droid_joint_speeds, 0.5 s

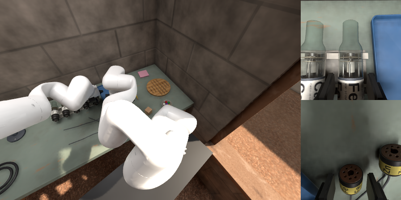R joints -70 -64 73 138 74 93 82, 402 -139 36, -6 32 -95, -92 34 18, 46. L joints 36 25 5 104 -36 30 59, 574 -77 57, 50 -8 -86, -17 -99 0, 46. Camera -44 -48 650, 48 -40 -78, -64 -77 0

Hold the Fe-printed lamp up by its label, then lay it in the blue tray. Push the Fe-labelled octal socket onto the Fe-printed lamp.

[0.00, 0.00, 0.00, 0.00, 0.00, 0.00, 0.00, 0.91, 0.00, 0.00, 0.00, 0.00, 0.00, 0.01, 0.01, 0.91]
